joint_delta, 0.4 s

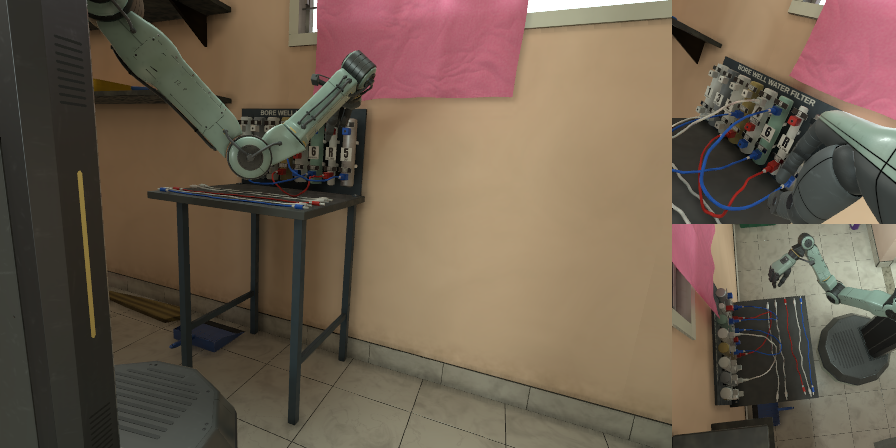R joints 59 37 100 68 -105 -30, 537 -344 943, 35 33 -87, 88 19 43, 3, tips 19 40 148, 21 72 150, 8 53 89, -13 48 80. Torso joints 449. Base. Camera -565 -647 887, 95 23 -20, 24 -97 5

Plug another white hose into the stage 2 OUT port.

R479488337411560599501t500500500i500500500m500500500r500500500 B500500500
